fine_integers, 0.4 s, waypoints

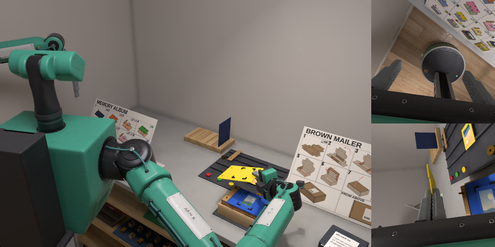R 345 -605 175, 83 49 -25, -12 -27 -96, 1. L 454 211 394, 0 0 -100, 0 -100 0, 110. Base. Camera -703 -574 893, 87 20 -44, 22 -98 0
34534,-60534,17525,-17258,8032,-8393,95,45352,21111,39418,-31413,-7,34,11000,0,0,0

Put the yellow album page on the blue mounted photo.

29996,-63385,14430,-16954,7939,-8299,38,45373,21104,39415,-31419,-8,49,11000,-1,0,-2
